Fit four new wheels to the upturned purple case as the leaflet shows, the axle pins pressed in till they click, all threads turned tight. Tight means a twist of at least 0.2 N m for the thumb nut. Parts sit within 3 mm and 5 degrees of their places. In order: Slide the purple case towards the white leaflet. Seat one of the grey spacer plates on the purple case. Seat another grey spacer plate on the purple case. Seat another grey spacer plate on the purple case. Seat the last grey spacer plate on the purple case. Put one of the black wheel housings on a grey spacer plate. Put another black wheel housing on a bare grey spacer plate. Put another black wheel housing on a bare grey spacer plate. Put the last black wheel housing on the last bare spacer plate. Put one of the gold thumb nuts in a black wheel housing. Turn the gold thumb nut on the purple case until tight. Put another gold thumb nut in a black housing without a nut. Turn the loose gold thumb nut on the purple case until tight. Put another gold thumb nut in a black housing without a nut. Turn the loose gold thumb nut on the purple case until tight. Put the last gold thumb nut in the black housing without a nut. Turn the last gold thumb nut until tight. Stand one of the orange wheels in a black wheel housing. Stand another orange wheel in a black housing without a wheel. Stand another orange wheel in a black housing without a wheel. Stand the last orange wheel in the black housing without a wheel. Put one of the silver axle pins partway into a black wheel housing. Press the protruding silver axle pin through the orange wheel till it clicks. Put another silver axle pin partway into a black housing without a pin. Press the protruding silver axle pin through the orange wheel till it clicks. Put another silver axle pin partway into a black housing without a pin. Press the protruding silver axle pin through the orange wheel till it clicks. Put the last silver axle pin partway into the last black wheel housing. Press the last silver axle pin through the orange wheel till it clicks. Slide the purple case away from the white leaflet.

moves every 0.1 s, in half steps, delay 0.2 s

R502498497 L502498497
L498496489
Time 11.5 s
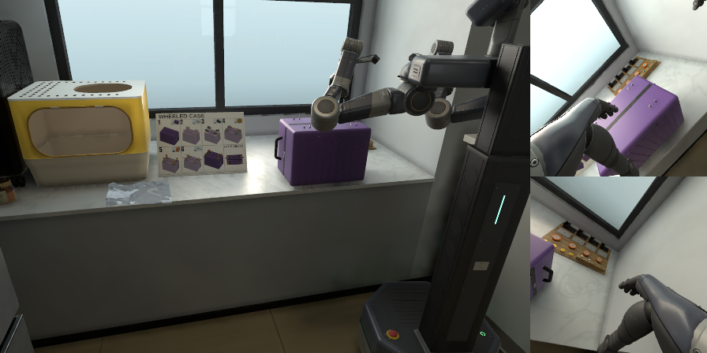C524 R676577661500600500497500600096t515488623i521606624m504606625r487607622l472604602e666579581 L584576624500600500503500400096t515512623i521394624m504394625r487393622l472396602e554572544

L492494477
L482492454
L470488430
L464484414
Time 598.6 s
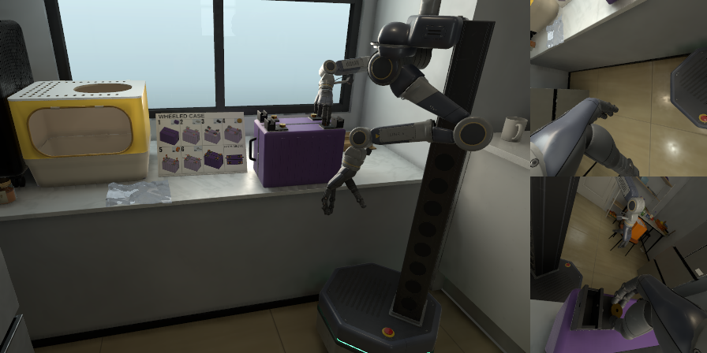C524 R572605639500600500474500404017t512531624i525562625m506564624r490540562l479539555e648545691 L572642512525586455579456458096t515512623i521394624m504394625r487393622l472396602e643568483

R498502499500546500500t510529488i497489496m499486494l500501498e532482501
R498502499502540501500t512526490i497490497m499487495r500501498l500501498
R498502499502530501500t514524491i498492497m499487495
R497502501500518500500t514523492m499488495r499501499l500501499
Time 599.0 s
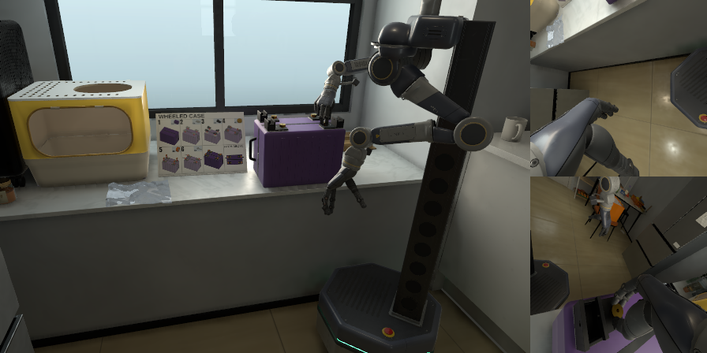C524 R573605639500600500445500417017t508531623i524560624m507565625r491540558l479540553e655542691 L572642512525586455579456458096t515512623i521394624m504394625r487393622l472396602e643568483

R497502501t515522492i498493497r499501499l500501499
Rt515522493
Rt515523492r500501499
Rt513522493m498489496
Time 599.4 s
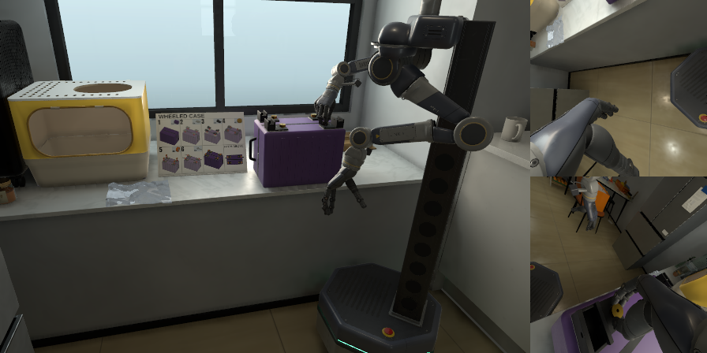C524 R573605638500600501437501423017t509531623i524560624m507565625r490541557l478541552e656541691 L572642512525586456579456458096t515512623i521394624m504394625r487393622l472396602e643568483

Rt506510498i499496499m499495498
R498500499500500500500t499500500i500501500m501500500
R497498501500494500500t500498500i500502500m501502500r500499500
R497496501500484500500t501498500i500503500m501503500
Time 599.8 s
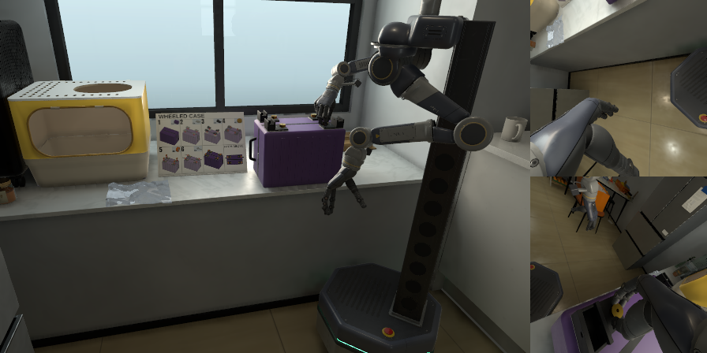C524 R573605638500600501437501422019t509530624i525561624m506565625r490542556l478542551e656541691 L572642512525586456579456458096t515512623i521394624m504394625r487393622l472396602e643568483

R500496500502458501500t501497500i500503500m500504500
R500498500500432500500i500502500m500502500e452516501
R500498500500428500500i500502500m500499500
R501498498500442500500t501498500m500499500r500499502l500499501
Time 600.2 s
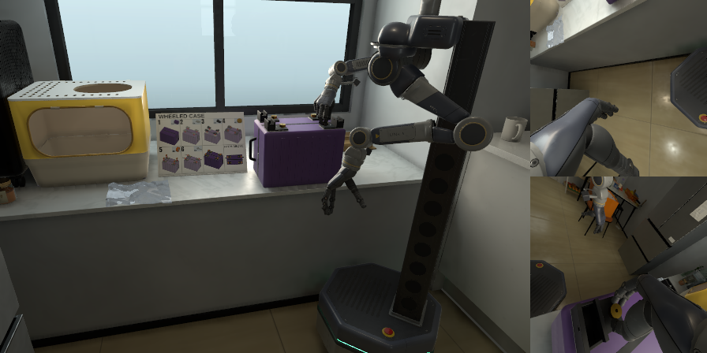C524 R572605639500600501456501410026t509527624i525565625m507569625r490541557l478542551e650544691 L572642512525586456579456458096t515512623i521394624m504394625r487393622l472396602e643568483

R502498497500466500500t502498500r500500503l500499503
R501498498500486500500t504499500i499502500m499500500r500499504
Rr500501505l501498503
Rt503500501i499502501l501499505
